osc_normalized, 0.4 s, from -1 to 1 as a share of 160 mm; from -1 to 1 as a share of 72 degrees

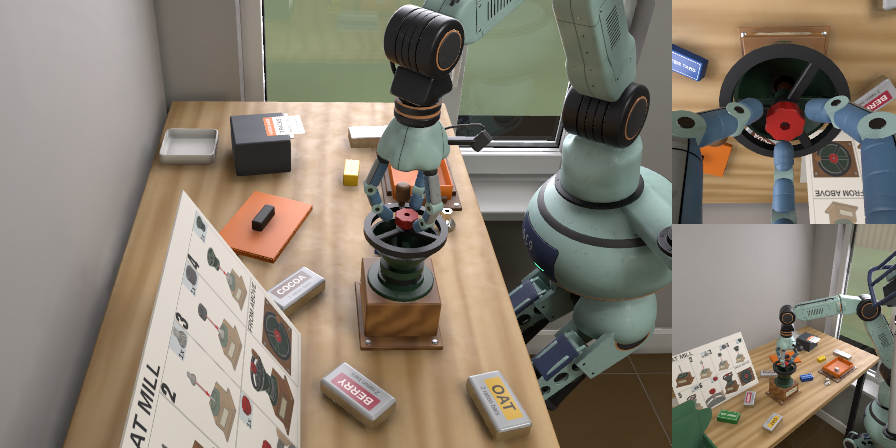R 429 270 199, 0 0 -100, 66 75 0, 39, tips 0 -28 147, 24 14 147, -24 14 146. Base. Camera 725 1061 792, -19 -78 -59, -98 22 3

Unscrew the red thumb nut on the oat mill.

[0.002, 0.001, -0.019, -0.002, 0.000, -0.581, 0.60, 0.000, 0.048, 0.000, -0.033, -0.025, 0.000, 0.034, -0.019, 0.000, 0.000, 0.000, 0.000]
